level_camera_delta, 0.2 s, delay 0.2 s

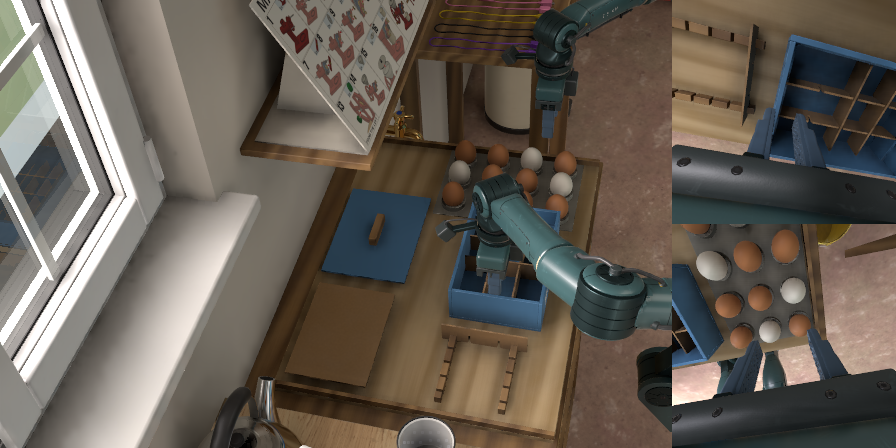R 269 1258 1432, 0 100 0, 28 0 96, 53. L 129 1309 1088, 0 100 1, 28 -1 96, 22. Base. Camera 1428, -8 72 69, 99 11 0

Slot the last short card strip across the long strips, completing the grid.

R500500500 L481530446499500500500 B500500500
